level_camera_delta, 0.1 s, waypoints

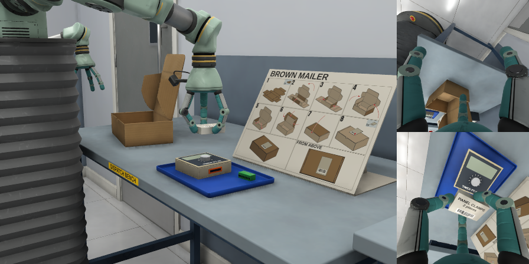R 15 191 1006, 1 100 -1, 87 0 50, 44, tips 0 -27 145, 28 15 146, -28 14 146. L -481 166 1771, 12 99 -7, -1 7 100, 142, tips 0 82 147, 71 -41 147, -72 -41 146. Base. Camera 1125, 0 20 98, 100 0 0

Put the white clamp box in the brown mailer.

R470503547500497501485t500503499i484496495m516497495 L500500500499502500500t500500500i500500500m500500500 B500500501
